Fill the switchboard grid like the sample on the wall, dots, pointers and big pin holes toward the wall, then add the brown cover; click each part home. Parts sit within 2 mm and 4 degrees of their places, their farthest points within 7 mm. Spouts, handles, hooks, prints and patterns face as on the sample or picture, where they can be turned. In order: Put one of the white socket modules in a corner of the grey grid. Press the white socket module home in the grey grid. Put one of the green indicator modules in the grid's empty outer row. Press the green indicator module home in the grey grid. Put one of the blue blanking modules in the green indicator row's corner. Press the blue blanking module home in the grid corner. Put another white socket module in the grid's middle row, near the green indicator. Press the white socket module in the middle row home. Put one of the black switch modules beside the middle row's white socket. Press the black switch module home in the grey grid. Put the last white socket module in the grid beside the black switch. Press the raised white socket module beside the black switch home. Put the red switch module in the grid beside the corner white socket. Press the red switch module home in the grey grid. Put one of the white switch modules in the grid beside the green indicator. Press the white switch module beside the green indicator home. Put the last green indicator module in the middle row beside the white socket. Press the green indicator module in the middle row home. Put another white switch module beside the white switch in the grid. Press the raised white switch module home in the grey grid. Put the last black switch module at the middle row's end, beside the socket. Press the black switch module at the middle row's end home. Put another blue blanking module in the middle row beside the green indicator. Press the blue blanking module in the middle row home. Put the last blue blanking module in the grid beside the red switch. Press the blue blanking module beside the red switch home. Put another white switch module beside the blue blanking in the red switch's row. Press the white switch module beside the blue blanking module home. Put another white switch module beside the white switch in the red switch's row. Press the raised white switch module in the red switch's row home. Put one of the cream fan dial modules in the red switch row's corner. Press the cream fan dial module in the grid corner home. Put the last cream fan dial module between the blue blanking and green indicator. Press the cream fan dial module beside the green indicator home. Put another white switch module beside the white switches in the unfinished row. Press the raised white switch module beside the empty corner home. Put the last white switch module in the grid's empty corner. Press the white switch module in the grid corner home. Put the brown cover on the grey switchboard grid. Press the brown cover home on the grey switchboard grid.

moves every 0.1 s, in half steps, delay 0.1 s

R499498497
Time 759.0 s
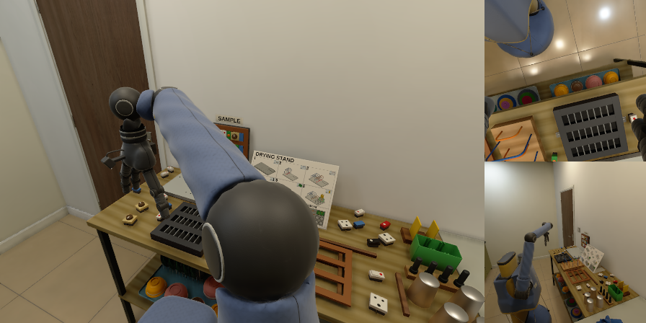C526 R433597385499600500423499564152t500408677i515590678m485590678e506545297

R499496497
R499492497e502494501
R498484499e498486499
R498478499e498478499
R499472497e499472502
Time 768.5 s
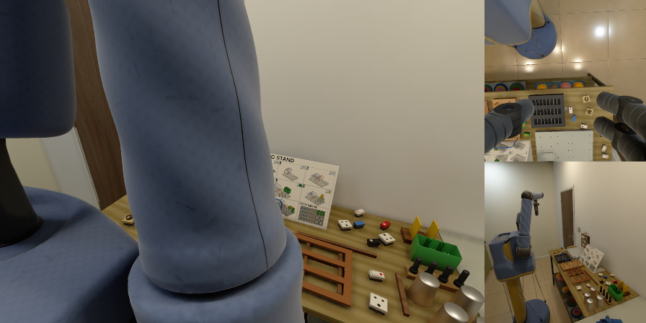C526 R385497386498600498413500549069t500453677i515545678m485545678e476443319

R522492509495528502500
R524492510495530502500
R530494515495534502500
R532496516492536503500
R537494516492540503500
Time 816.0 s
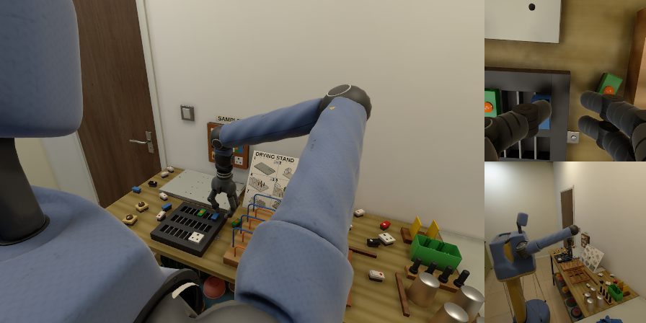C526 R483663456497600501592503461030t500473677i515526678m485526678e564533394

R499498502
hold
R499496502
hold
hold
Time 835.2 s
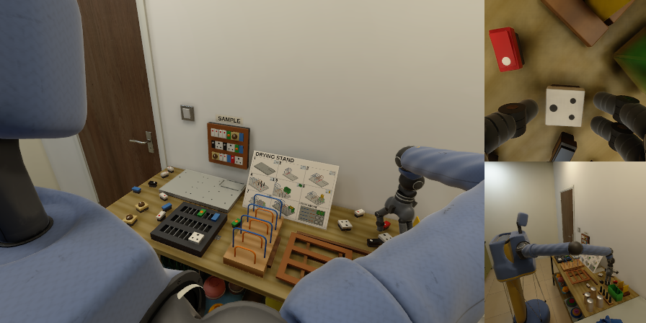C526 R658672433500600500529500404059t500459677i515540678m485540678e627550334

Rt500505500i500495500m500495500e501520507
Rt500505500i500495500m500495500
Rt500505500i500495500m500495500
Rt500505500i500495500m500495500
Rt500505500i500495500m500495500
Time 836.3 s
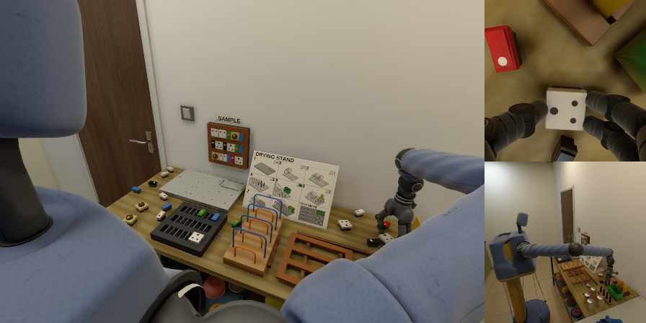C526 R658673433500600500529500404039t500469676i515531678m485531678e627551333

hold
R483458503i500483495
R464422509
R436406506500504500500
R414420497500510500500
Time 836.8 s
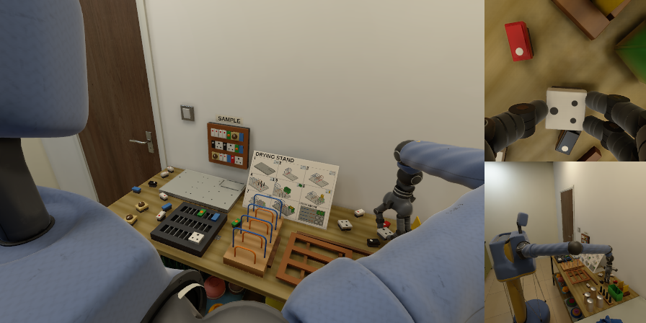C526 R654664434500600500529500404039t500469676i515531678m485531678e627548332

R402434490498512499500
R396444488497514501500
R392448488499514502500e498478490
R392452483499514502500e498478490
R389452484499514502500e490464497
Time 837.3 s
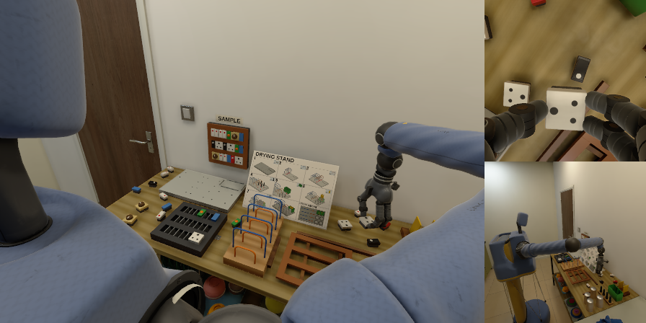C526 R628649432501600501518501402039t500469676i515531678m485531678e628539326

R389454484498514504500e484456505
R387456485497512501500e482460509
R387460487497512501500e485470512
R386464491499514502500e477460519
R384468495498514504500e472456524
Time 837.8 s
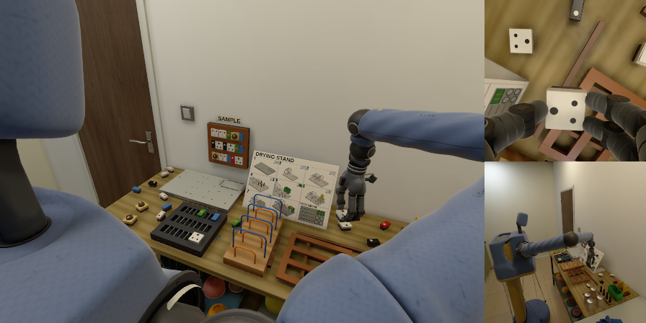C526 R600638428501600500506500400039t500469676i515531678m485531678e624529325

R381472495499514502500e473470531
R382474498499514502500e476486537
R382476503499512502500e475488541
R381482504499512502500e471490548
R382486507499514502500e458472551
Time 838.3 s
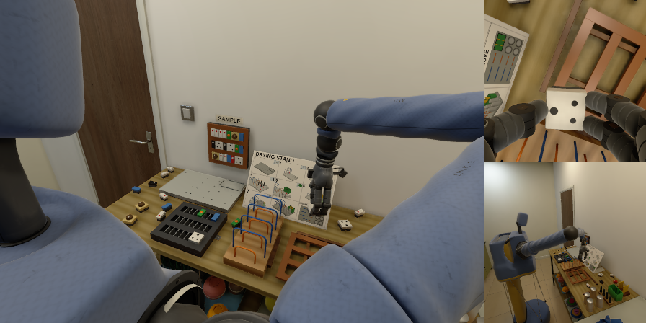C526 R570632428501600500494500400039t500469676i515531678m485531678e617520333

R382488507499514502500e449460552
R381488509499512502500e449470555
R381492509499512502500e454490560
R384496512499514502500e455498562
R384500515500514500500
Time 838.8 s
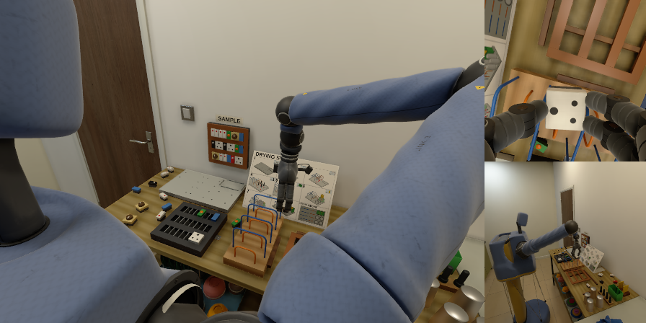C526 R540630431501600500482500402039t500469676i515531678m485531678e604512347

R382500516500512500500
R382502516500512500500
R384502517499514502500e441506567
R384506517501514503500e439506563
R384508520502512501500
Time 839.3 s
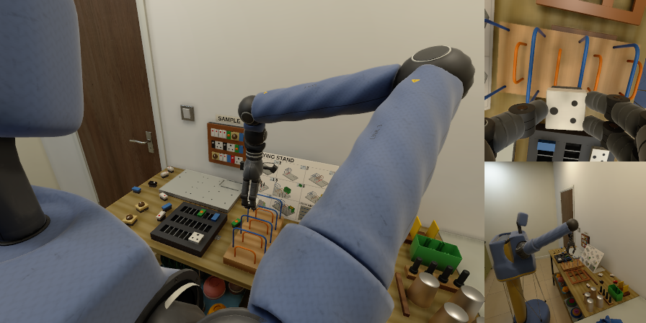C526 R510631436500600499470499405039t500469676i515531678m485531678e589512366

R385512518500512500500
R385514518500508500500
R385518518502504501500e423518562
R388524517502502501500e421518558
R389530515e419526557
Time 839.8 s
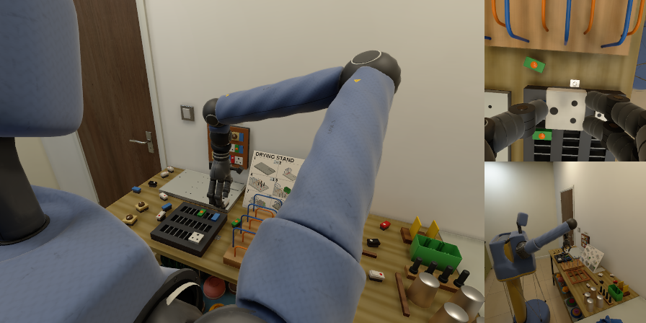C526 R478636441501600500463500407039t500469676i515531678m485531678e564515386

R393540517e421536558
R400552516e422544557
R418570512e433554551
R438586507e450564544
R468586502e474564534
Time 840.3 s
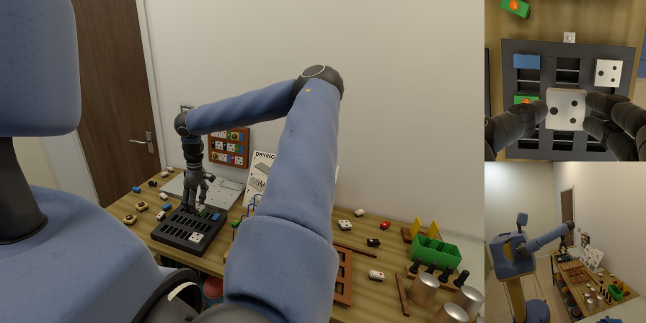C526 R456650445501600500463500407039t500469676i515531678m485531678e547523398

R489572499e494554521
R501542498e504532509
hold
hold
hold
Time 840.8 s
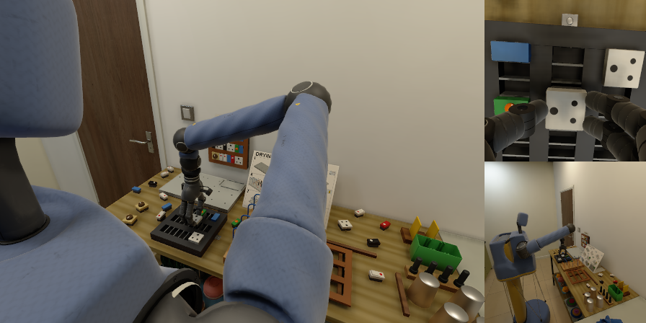C526 R454663445500600500463500407039t500469676i515531678m485531678e543533403

R498506499
R500514500
R501516498
R499516497
R498522499
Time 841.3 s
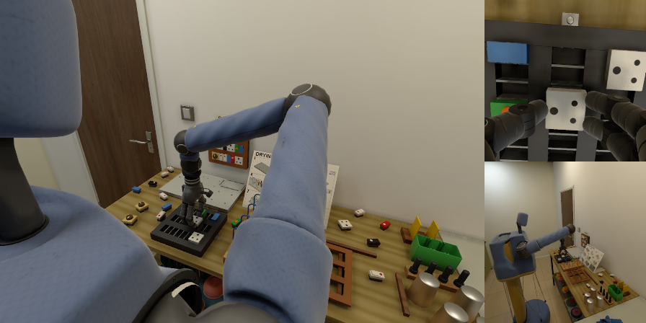C526 R454665445500600500463500407039t500469676i515531678m485531678e543535403

R498528499
R498522499
hold
hold
R498502499t500511497i500492498m500491498
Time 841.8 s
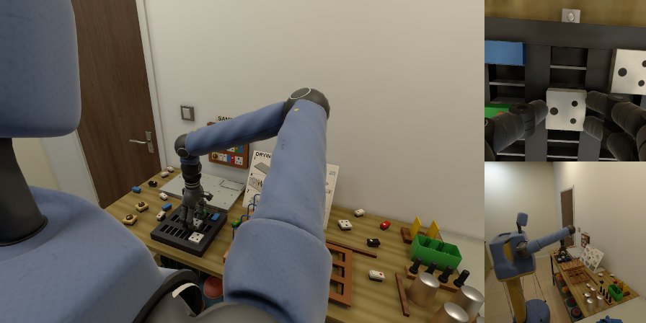C526 R454669445500600501463501407039t500469676i515531678m485531678e543538404

R498496499t500500501i500499500m500499500
R498494499t500498500i500501500m500501500
R499488497t500497500i500503500m500503500
R497468496497500501500t500497499i500504500m500504500
R494450490494500504500t500497500i500504500m500504500
R482456460489500503500t500497500e508482493
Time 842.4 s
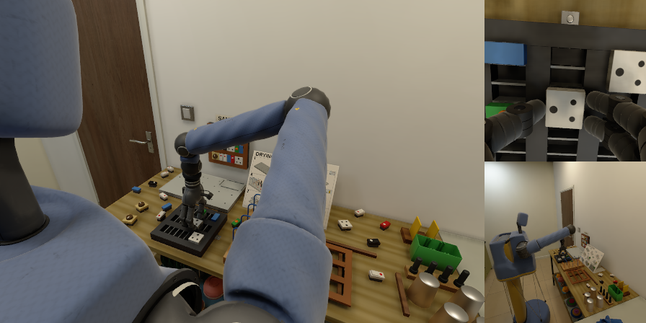C526 R454666445500600500463499407045t500466677i515534678m485534678e544536403

R472476432487500504500t500497500e504496497
R477496448489498503500
R492508485
R500516504
R498522504
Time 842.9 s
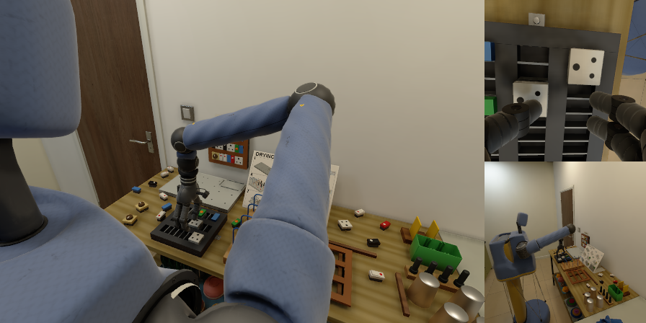C526 R450661436496600492464491407052t500462676i515536678m485536678e545534402

R498528504
R500532504
R501524503
R498520499498500499500t500496502
Rt500494503
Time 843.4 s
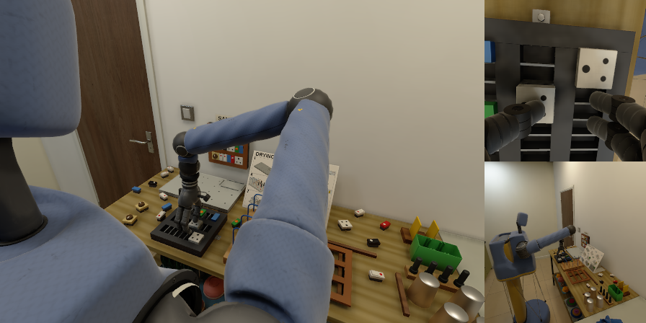C526 R451666437497600493464493407048t500466674i515536678m485536678e545537404

Rt500493503
R499512497t500488504i500504500m500504500
R507478499495496502500t500480503i500509500m500509500
R519438503495490502500t500478503i500508500m500508500
R536406505496482503500t500488500e532436467
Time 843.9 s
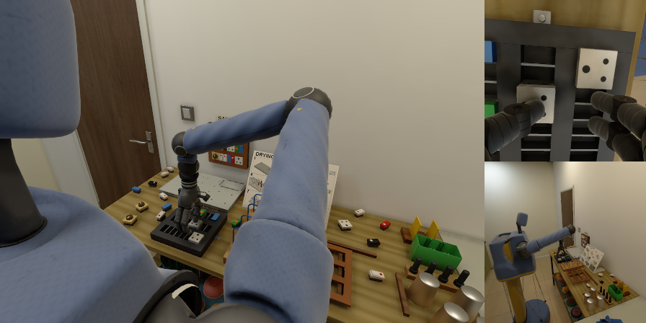C526 R451665437498600493464493407057t500460677i515539678m485539678e545536403

R547398499500474504500t500501499e540424457
R562406493501470503500t500506499
R577420490501470503500
R590438487501470503500
R598452487502470501500
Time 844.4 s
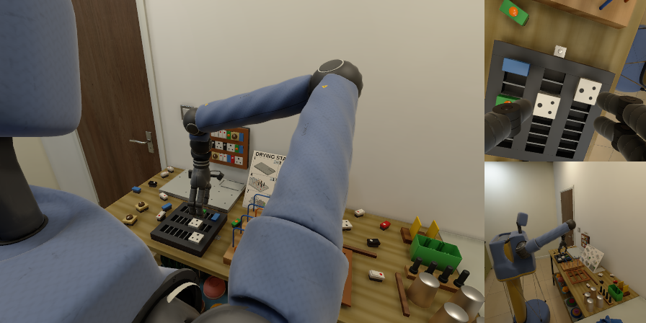C526 R466642437497600493486493401070t500452677i515545678m485545678e557519391

R603464483502470501500e567464440
R604472481502470501500e568468438
R604482477502470501500e568478438
R606488478502470501500
R608494479500470500500
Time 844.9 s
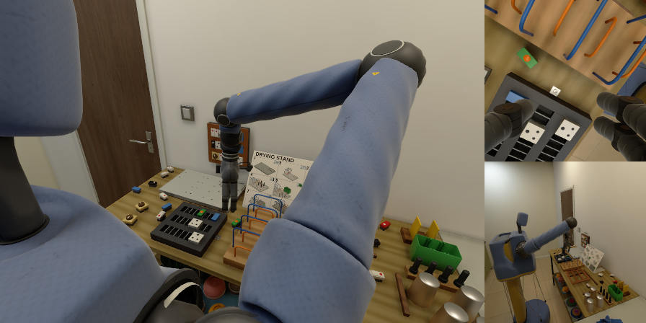C526 R493633433497600494514495401069t500453677i515545678m485545678e576509375

R608496479500470500500
R607502476503470499500e561496437
R607504476503470499500e560496434
R607504476503470499500e558500435
R608506479502470501500e555506436
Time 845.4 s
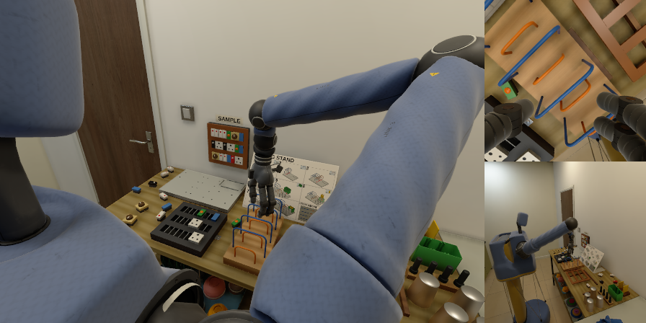C526 R522633427498600495540497408069t500453677i515545678m485545678e594508357

R608506481502470501500e550506438
R607508483503470499500
R606510482503470499500
R607512485503470499500
R607512487503470499500e546530449
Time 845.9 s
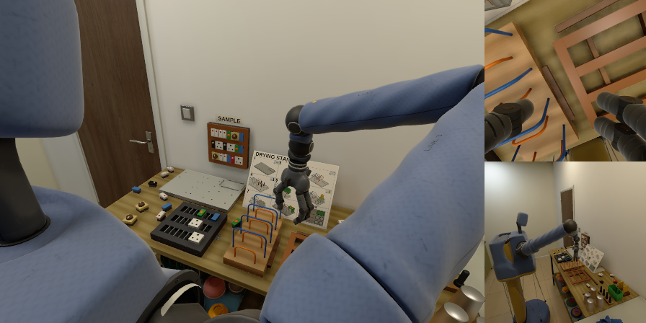C526 R551636422498600496564499423069t500453677i515545678m485545678e608509340

R608514490501472498500e550544451
R607518492501472498500e542540457
R608518495503470499500e532528460
R606518498503470499500e524518465
R606522500504470497500e529534470
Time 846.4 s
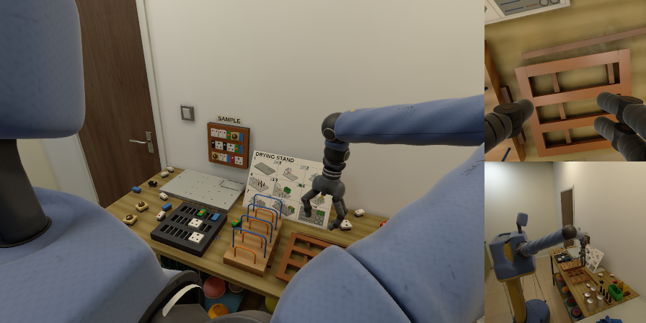C526 R580640420498600497582500442069t500453677i515545678m485545678e619517327

R604524504504470497500e532552476
R604528508503470499500
R604532512503470499500
R602532516504470497500
R602532516502470496500e515546505
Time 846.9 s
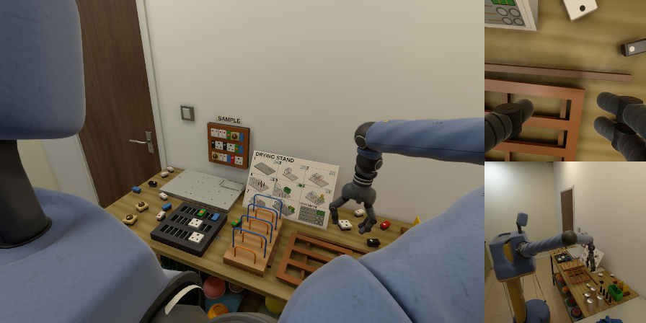C526 R608648421498600498594501467069t500453677i515545678m485545678e625526321

R601532518504470497500e515550510
R599542517504472497500
R592546518504474497500
R568550517502484496500
R540550514
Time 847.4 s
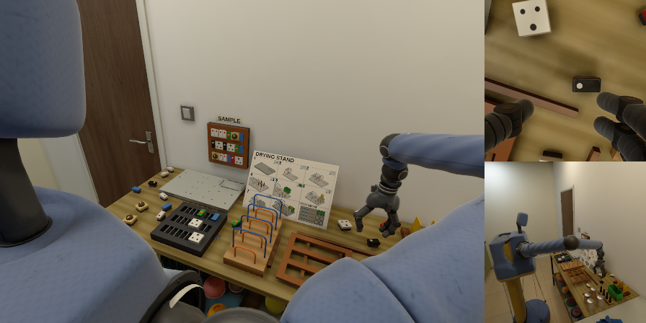C526 R635659426499600499600501492069t500453677i515545678m485545678e627535323

R515530510
R503510504
hold
hold
hold
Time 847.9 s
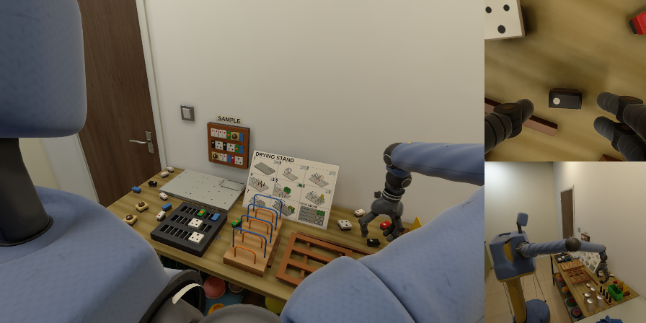C526 R641666428500600500600500494069t500453677i515545678m485545678e627539326

hold
R495496502
hold
hold
hold
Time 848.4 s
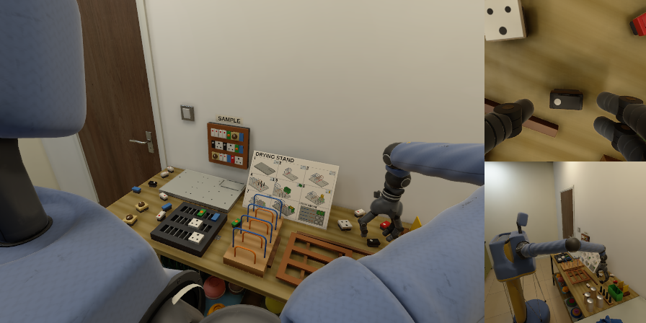C526 R641666428500600500600500494069t500453677i515545678m485545678e627539327

R501512498500498500500t500505500i500495500m500495500e504526505
R501528498e509544505
R502534496t500505500i500495500m500495500e508542506
R500524500t500505500i500495500m500495500
R496514500t500505500i500495500m500495500
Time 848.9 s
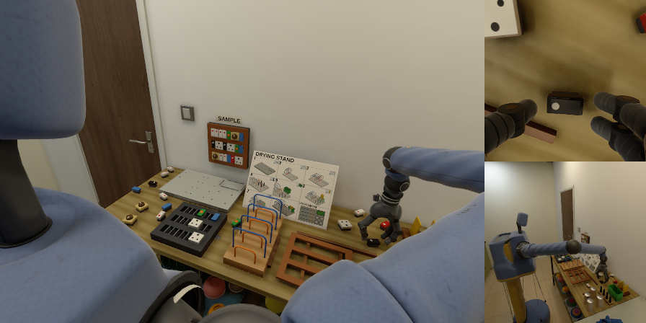C526 R641671428500600500600500495061t500457677i515541678m485540678e629544327

R494508499t500505500i500495500m500495500
R496502498t500505500i500495500m500495500
Rt500505500i500495500m500495500
Rt500505500i500495500m500495500
Rt500505500i500495500m500495500
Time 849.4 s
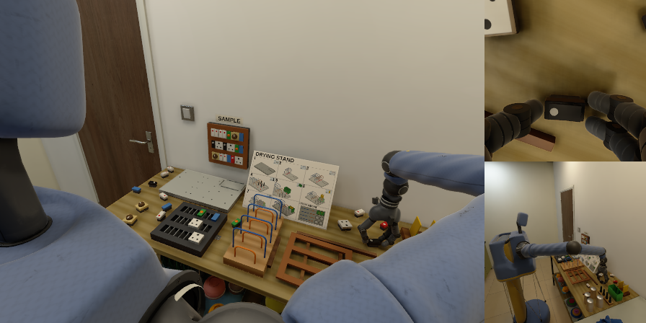C526 R641674428500600500600500495047t500464677i515534678m485534678e629546327

Rt500505500i500495500m500495500
Rt500501500i500499500m500499500
Rt500508497i500494498m500494498
Rt500516494i500488496m500488496
Rt500522492i500484495m500484495
Rt500520493
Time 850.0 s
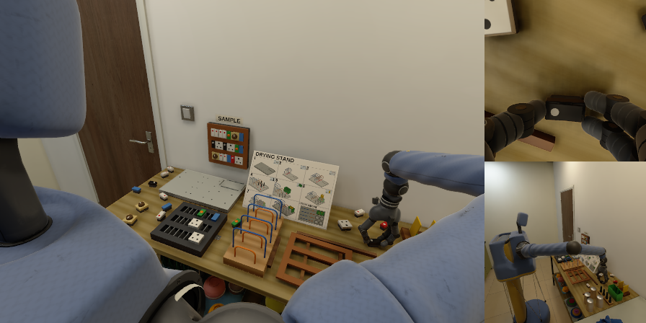C526 R641674428500600500600500495039t500468676i515530678m485530678e629546327

Rt500520494i500484496m500484496
hold
hold
R481458502
R461422507
R430408505
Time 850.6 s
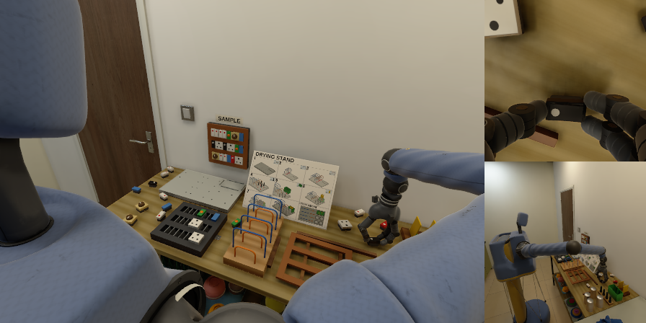C526 R639669428500600500600500495038t500469676i515530678m485530678e629545327

R408424496500502500500
R397438490499512502500
R393448490499524502500e493478501
R391454489497532501500
R387456487497536501500
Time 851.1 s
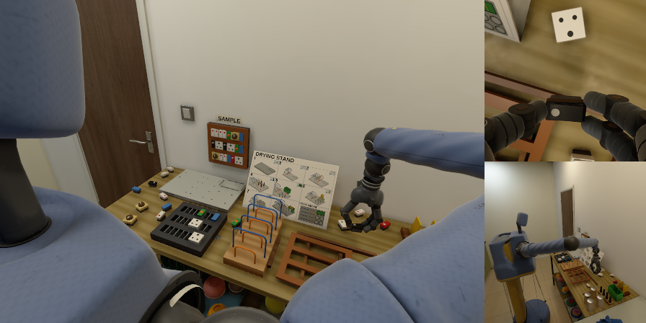C526 R615652427501600501599499484038t500469676i515530678m485530678e628536323

R385458488499538502500
R384460490499538502500
R384464495499538502500e481480528
R382468498497538501500e467454537
R381470500497538501500e464456544
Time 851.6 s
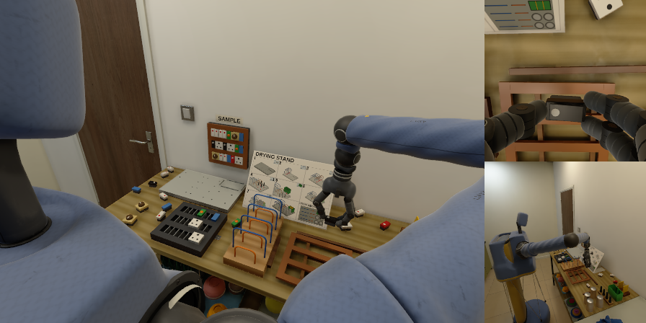C526 R587643425501600501588500452038t500469676i515530678m485530678e625531326

R381470504499536502500e467474546
R382476507499536502500e471490548
R384478508499538502500e466488553
R383478510499538502500e448462559
R382478512499536502500e443458559
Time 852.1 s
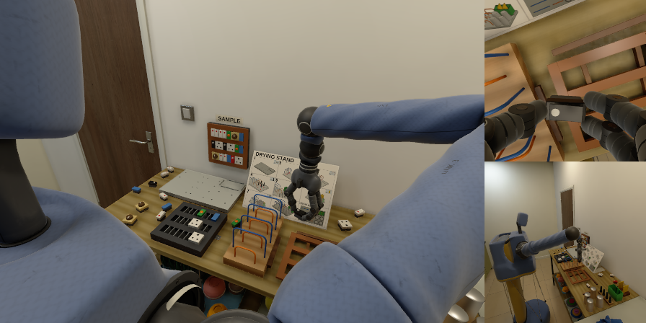C526 R556637427500600500567500426038t500469676i515530678m485530678e615522339

R380480515500536500500e448480563
R381484513500536500500e451496565
R382486516499536502500e448498566
R384486517499538502500
R384486520500538500500
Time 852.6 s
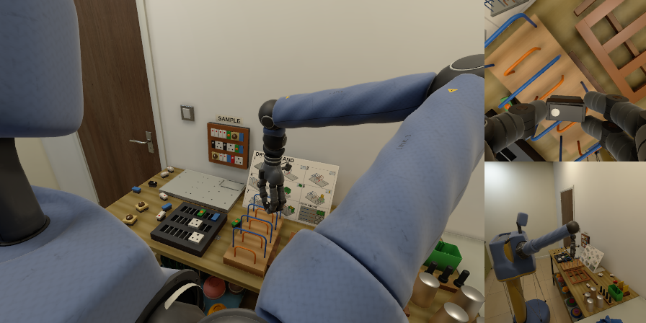C526 R526633431500600500539500408038t500469676i515530678m485530678e600515356

R384488521500536500500
R382490521500536500500e421482563
R382492521500536500500e411466556
R382492521500538500500e413480557
R384498521500538500500e423506559
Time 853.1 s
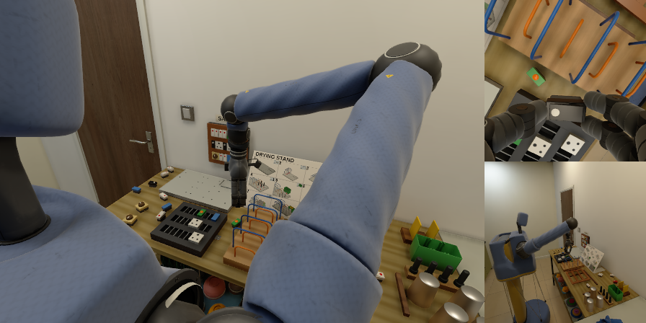C526 R496631437501600500507500400038t500469676i515530678m485530678e579510373

R385504522502536501500e424520560
R385510522502536501500e422524561
R384516521500536500500e419530562
R385526522500534500500e415536560
R392542521502526501500e419546557
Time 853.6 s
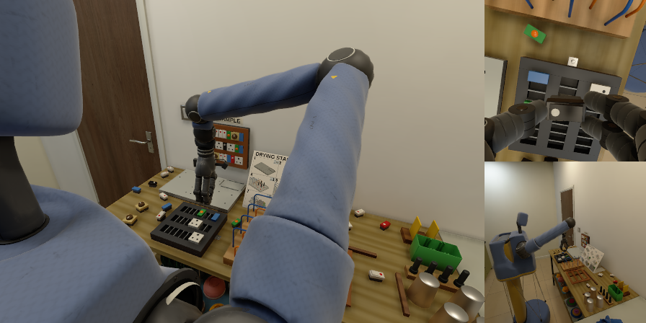C526 R466633443500600499473499404038t500469676i515530678m485530678e557513389

R404556521502518501500e424552553
R424576517e437562549
R446592513e451568543
R471592508e473564531
R489576503
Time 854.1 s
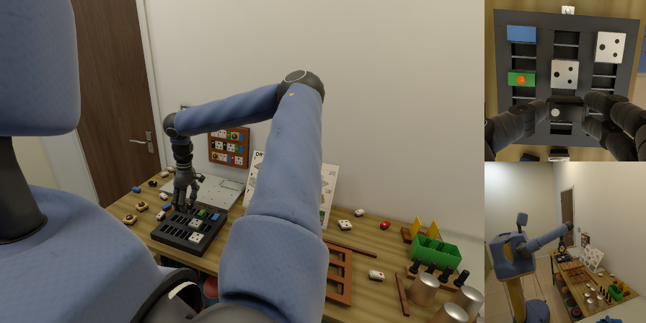C526 R446652448500600499463499407038t500469676i515530678m485530678e538527402

R498544499
hold
hold
hold
hold
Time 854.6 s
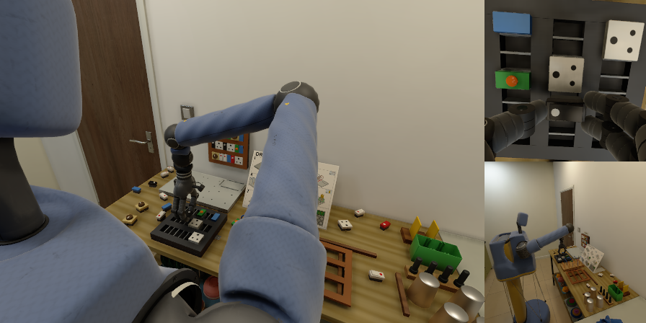C526 R445660448500600500463500407038t500469676i515530678m485530678e536534405

hold
R500500500
hold
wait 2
R496502500500502500500
R495506502499502502500
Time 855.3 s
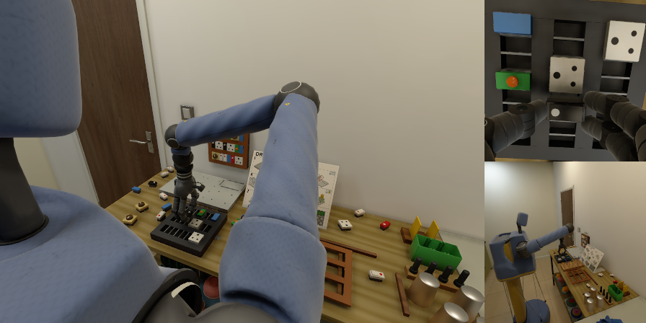C526 R446661449500600500463500407038t500469676i515530678m485530678e536534405

R496512503
R500516500
R498516499
R498512499
R498512499
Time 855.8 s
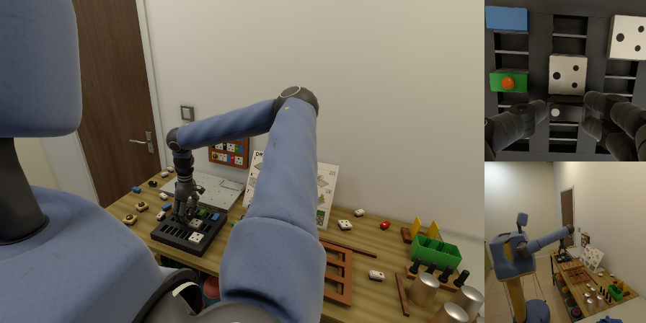C526 R445665449499600499462499407038t500469676i515530678m485530678e537537406

R499514497
R499522497
R498528499t500519495i500483495m500483495
R498522499
R498514499t500520493i500485496m500484495
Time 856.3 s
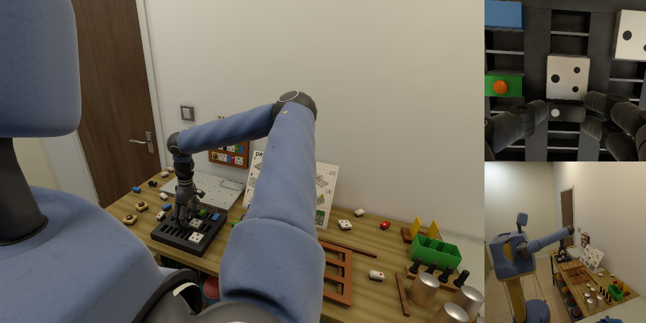C526 R445669449499600499462499407038t500469676i515530677m485529678e536540407

hold
hold
R498506499t500510497i500492498m500492498
R498498499t500499500i500499500m500499500
R498496499t500498500i500501500m500501500
R498490499500500500500t500497500i500502500m500502500
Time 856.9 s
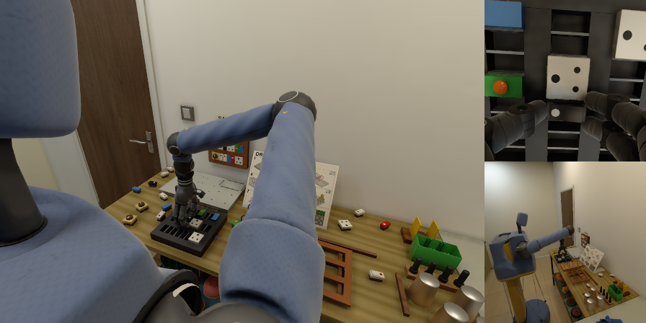C526 R445669449499600499462499407039t500469676i515531677m485530678e536540407

R499464497497500501500t500497500i500503500m500503500
R496442491495500502500t500496501i500504501m500505500e505466489
R483448458492500503500
R471474429489500503500
R478496446
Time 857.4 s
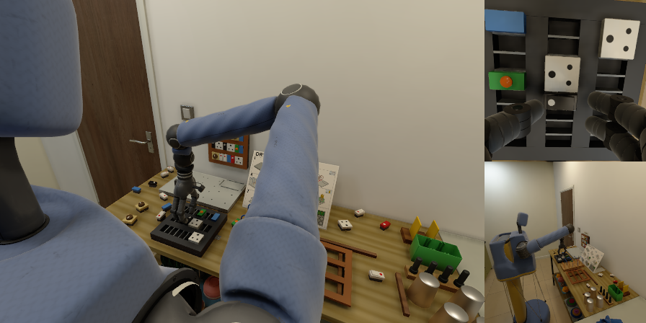C526 R444660446498600496462495408049t500464677i515535678m485535678e537535405

R492508485496500500500t500499500i500501500
R498518504
R498524504
R498532504
R500534504
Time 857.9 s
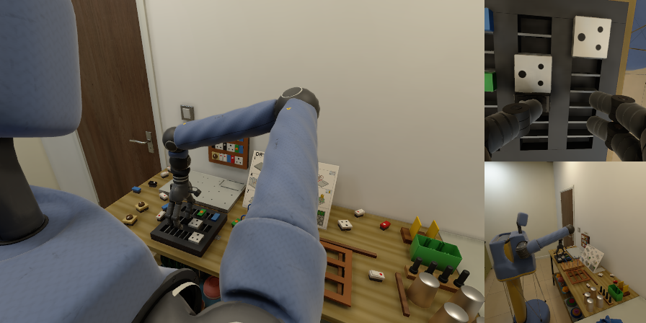C526 R442663440497600492462491408051t500462677i515536678m485536678e537538406

R499528502
Rt500495502
hold
Rt500492503
R499512497t500487503i500504500m500504500
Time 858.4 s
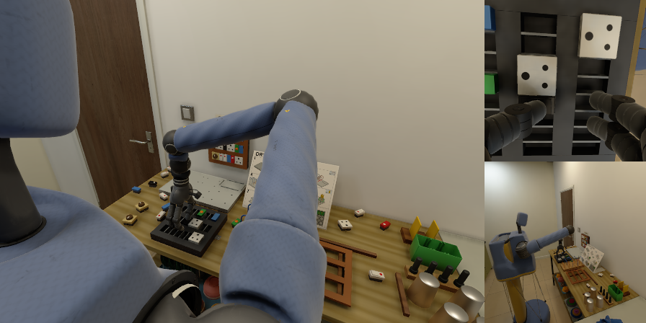C526 R442665441498600494462494408047t500467674i515536678m485536678e537539407

R505478498t500479503i500509500m500509500
R515440501495504502500t500477503e522464484
R539414507496518500500t500489501e543450473
R564414506496532498500t500502499e559456467
R586432508497540496500t500506499
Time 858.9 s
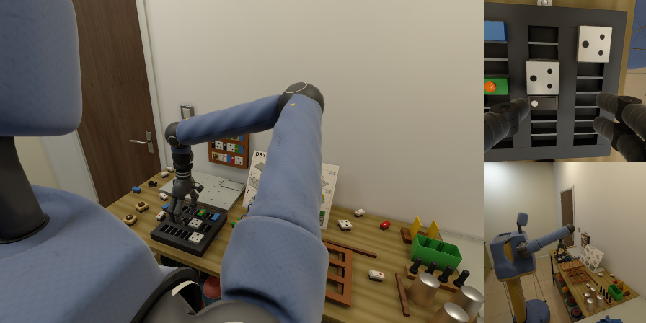C526 R446655442497600493457492410075t500447678i515544678m485544678e541533403

R596446513497540496500e567456458
R600456515497540496500t500503500e560446452
R600458515500540496500e559458454
R598462514500540496500e564480458
R601464513500538496500
